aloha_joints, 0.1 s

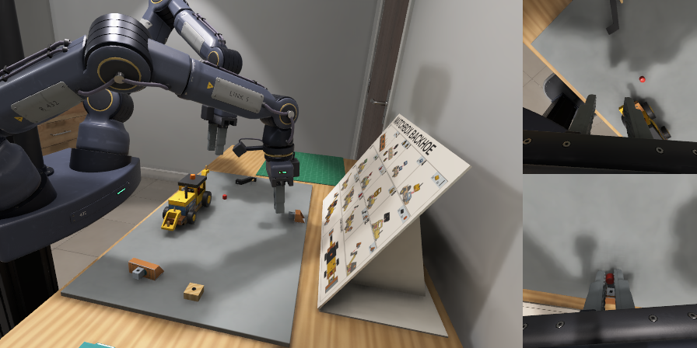R joints -16 69 19 54 -41 67 24, 610 44 44, 9 3 -100, -31 95 0, 10. L joints 12 24 29 107 -28 64 -100, 408 160 131, -7 -8 -99, 74 -67 0, 36. Torso joints 464. Base. Camera 686 -622 369, -17 92 -35, 98 21 7
[0.213, 0.410, 0.512, 1.869, -0.497, 1.112, -1.749, 0.33, -0.285, 1.200, 0.338, 0.938, -0.707, 1.176, 0.423, 0.10, 0.464, 0.000, 0.000, 0.000]

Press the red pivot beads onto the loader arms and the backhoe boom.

[0.213, 0.410, 0.512, 1.870, -0.497, 1.111, -1.749, 0.33, -0.288, 1.123, 0.355, 0.982, -0.692, 1.217, 0.385, 0.00, 0.464, 0.000, 0.000, 0.000]
